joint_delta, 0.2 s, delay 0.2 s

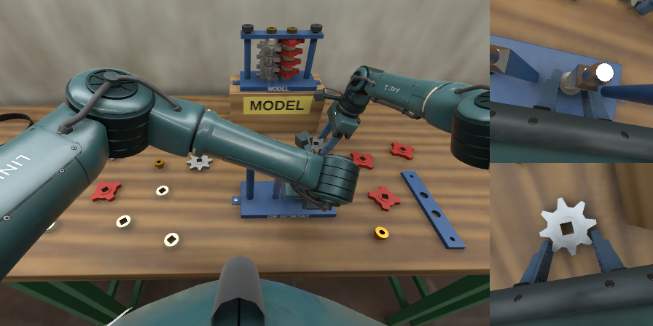R joints 86 22 -114 32 -55 70 -79, 638 -249 14, 3 26 -96, 99 -12 0, 54. L joints 90 -11 -110 88 -124 79 108, 445 -134 48, 57 -1 -82, 0 -100 0, 29. Torso joints 371. Base. Camera 110 -1 480, 70 -1 -72, -2 -100 0

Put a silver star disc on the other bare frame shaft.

R507499475502523495497489 L491489476486492485513472 B500500500
